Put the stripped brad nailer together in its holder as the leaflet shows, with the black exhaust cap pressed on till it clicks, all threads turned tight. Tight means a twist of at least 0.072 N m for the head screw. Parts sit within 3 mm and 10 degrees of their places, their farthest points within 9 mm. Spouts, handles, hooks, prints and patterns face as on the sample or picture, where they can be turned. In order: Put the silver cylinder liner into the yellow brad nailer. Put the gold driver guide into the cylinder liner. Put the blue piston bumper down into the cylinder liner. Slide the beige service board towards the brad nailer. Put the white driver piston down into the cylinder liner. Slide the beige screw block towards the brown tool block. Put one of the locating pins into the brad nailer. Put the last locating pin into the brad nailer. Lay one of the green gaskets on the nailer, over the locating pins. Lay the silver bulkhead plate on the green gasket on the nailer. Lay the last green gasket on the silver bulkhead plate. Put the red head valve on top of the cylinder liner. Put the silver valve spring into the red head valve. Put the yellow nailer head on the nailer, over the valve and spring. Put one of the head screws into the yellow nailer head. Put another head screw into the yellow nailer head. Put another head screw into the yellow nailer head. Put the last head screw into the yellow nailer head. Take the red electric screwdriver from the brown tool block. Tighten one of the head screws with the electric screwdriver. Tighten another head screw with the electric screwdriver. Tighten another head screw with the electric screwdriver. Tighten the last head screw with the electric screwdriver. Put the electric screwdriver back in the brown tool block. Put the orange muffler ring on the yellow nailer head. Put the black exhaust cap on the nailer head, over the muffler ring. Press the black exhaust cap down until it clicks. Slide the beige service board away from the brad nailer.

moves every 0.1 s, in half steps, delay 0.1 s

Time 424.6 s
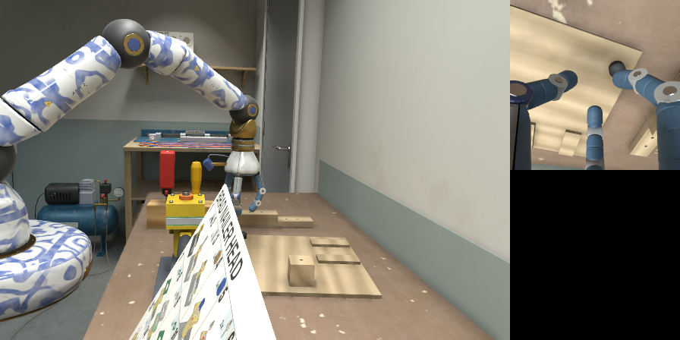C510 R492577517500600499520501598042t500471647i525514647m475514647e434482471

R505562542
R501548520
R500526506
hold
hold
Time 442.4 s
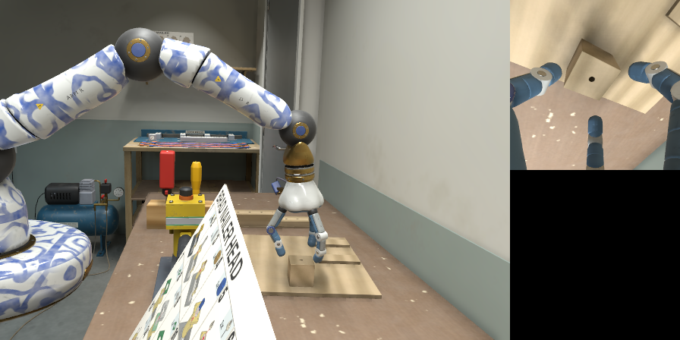C510 R526580457510599502600490500075t500455646i540523647m461523647e446485449

R500524502
R500536502
R498542502
R498536500500500498500
R500524500
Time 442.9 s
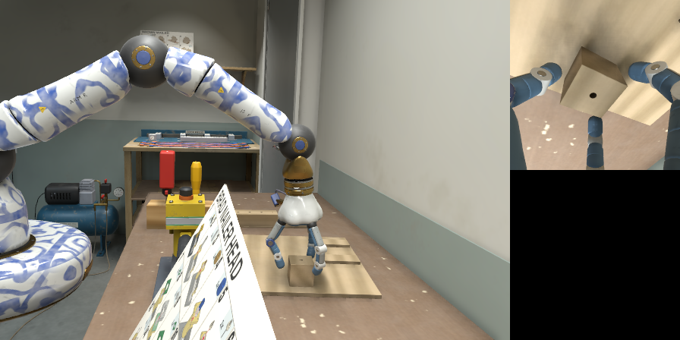C510 R526588458510599502599490501075t500455646i540523647m461523647e448489450

R500512500
hold
hold
hold
Rt500505500i495498500m505497500
Rt500511500i490495500m510494500
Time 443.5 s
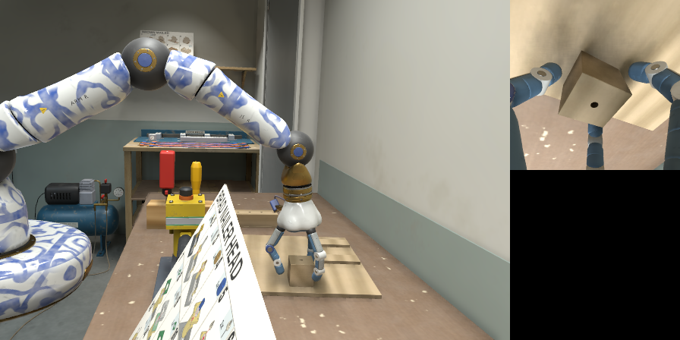C510 R526590458511599502599489501075t500455646i540523647m461523647e448489450

Rt500512500i489494500m510494500
Rt500512500i490494500m511493500
Rt500508500i493496500m501499499
Rt500511496i484491494m517491493
Rt500523490i469483484m532482483
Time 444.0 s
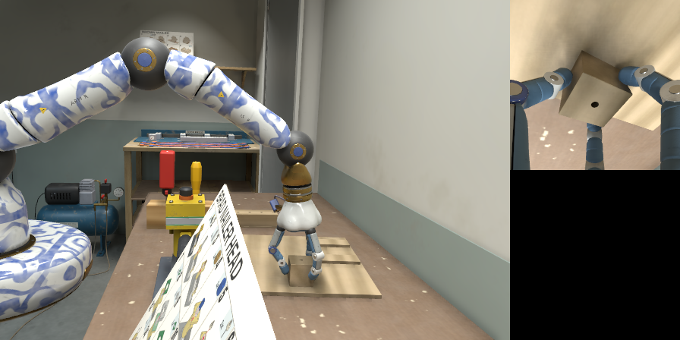C510 R526590458510599502599490501054t500467647i531517647m468518647e448489450

Rt500532483i460478473m542477473
R504498500t500530485i460481475m541480475
R508498500t500525487i459484475m541485476
R514496502t500518491i458487476m542486476
R520496503i458488475m542487475
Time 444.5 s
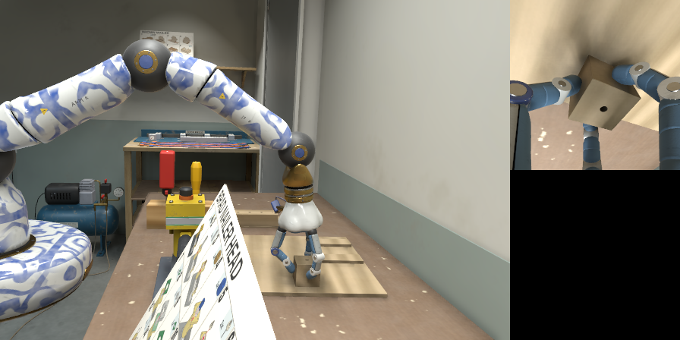C510 R527590458511599502599489501041t500477643i530510645m471511645e449491450

R524498505i457488475
R528498505
R530496505500500500500
R530498505t500516492i456490475m543485474
R530498505
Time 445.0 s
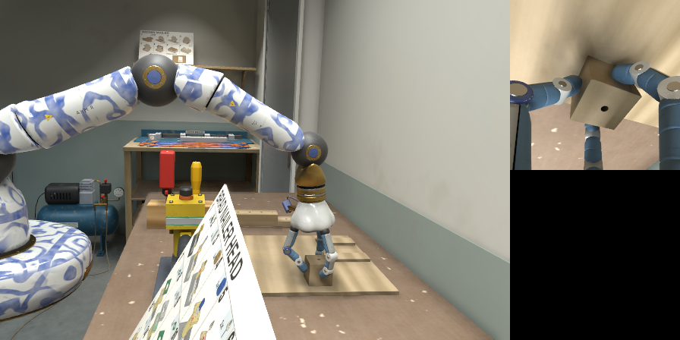C510 R534590459510599502599490501041t500478643i530510645m472513645e452496450

R530496505t500515493i456492475m543484473
R530498505i456493476m542484474
R528498503t500514494i455494476
R526498503t500513494i455494475m541483474
R522498503i454495475
